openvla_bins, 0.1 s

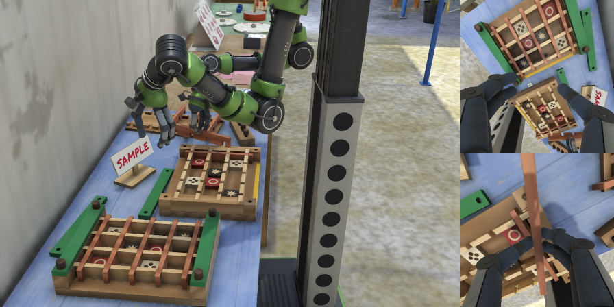R -108 -84 1816, 2 85 52, 47 -47 75, 6, tips 0 -12 143, 12 11 146, -12 11 146. L -197 -43 1281, -3 89 45, -79 -30 54, 59, tips 0 39 146, 12 -38 147, -12 -38 147. Base. Camera 914, 1 -88 -47

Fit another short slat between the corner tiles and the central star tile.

138 137 114 128 114 120 0 128 128 128 128 128 128 128 128 128 128 128 128 128 128 128 121 128 128 128 128 128 128 128 128 128 128 128 128
